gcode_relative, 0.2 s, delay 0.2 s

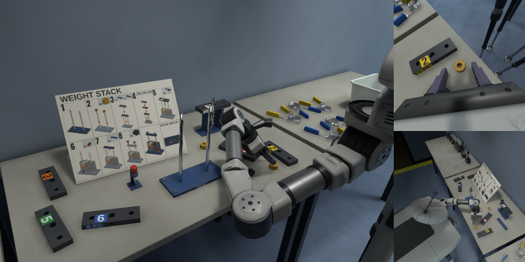R 520 -60 56, -45 -54 -71, -77 64 0, 56. Base. Camera 155 801 652, 56 -67 -49, -75 -66 4

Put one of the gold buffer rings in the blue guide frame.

G91 G1 X-4.9 Y-8.8 Z-13.4
